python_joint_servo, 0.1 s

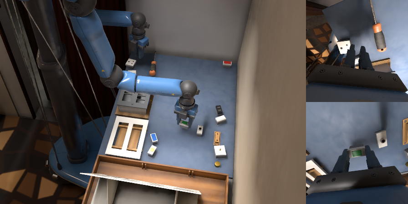R joints 11 7 82 0 -89 105, 470 -294 881, 0 0 -100, 89 -45 0, 44. L joints -15 -22 115 0 -93 -118, 290 159 907, -1 0 -100, 73 -69 0, 15. Torso joints 833. Base. Camera 237 -1322 2214, 6 66 -75, 100 -8 0
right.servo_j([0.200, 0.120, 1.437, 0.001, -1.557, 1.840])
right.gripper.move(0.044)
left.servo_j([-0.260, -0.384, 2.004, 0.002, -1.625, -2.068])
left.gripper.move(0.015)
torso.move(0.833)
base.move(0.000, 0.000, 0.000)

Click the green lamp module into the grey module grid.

right.servo_j([0.156, 0.059, 1.575, 0.001, -1.634, 1.866])
right.gripper.move(0.035)
left.servo_j([-0.260, -0.385, 2.004, 0.003, -1.624, -2.069])
